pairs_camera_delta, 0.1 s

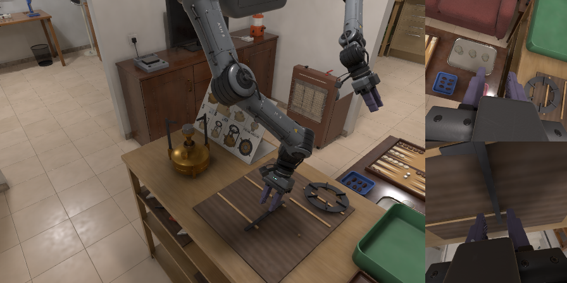R 195 219 1014, -30 90 32, 63 44 -63, 34. L 611 -132 1079, 47 88 8, -71 43 -57, 34. Base. Camera 854, -2 -81 -59

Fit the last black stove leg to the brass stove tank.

R: position x=-5 y=+18 z=+9 | L: position x=+0 y=+0 z=+0 | base forward=+0 left=+0 turn_left=+0.0
